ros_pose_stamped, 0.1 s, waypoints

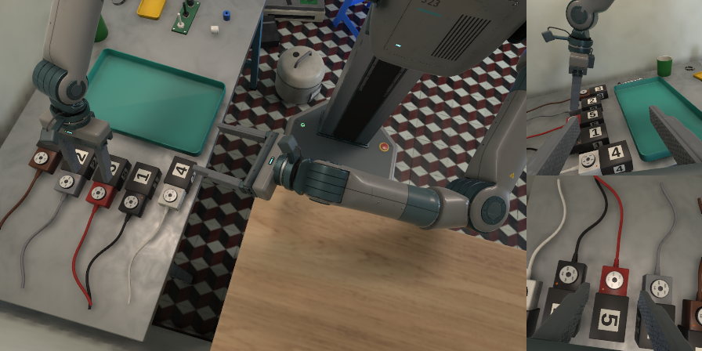R 584 -696 926, 34 0 -94, -2 -100 0, 70. L 493 -414 1047, -16 -92 -35, -99 17 0, 100. Camera 782 -270 1737, -35 -3 -93, -26 96 7
right_pose: {position: {x: 0.5843, y: -0.6958, z: 0.9263}, orientation: {x: -0.985, y: 0.009, z: -0.174, w: 0.000}}
right_gripper: {position: 0.0701}
left_pose: {position: {x: 0.4934, y: -0.4136, z: 1.0470}, orientation: {x: 0.529, y: -0.630, z: 0.365, w: 0.435}}
left_gripper: {position: 0.0998}

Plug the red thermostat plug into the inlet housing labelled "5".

finished: true
